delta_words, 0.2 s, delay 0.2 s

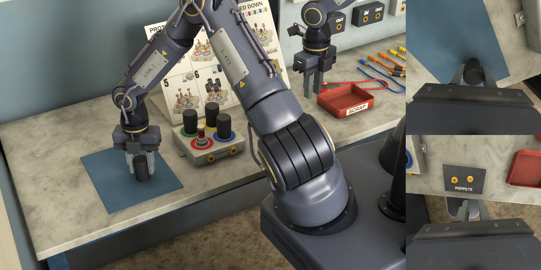R 252 706 1191, 0 100 0, 79 0 61, 24. L -202 824 1044, 0 100 0, 99 0 -13, 39. Base. Camera 860, -3 57 82, 100 5 0

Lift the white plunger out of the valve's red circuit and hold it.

R right 0 L up 4 tipaway 0 open 13 B500500500
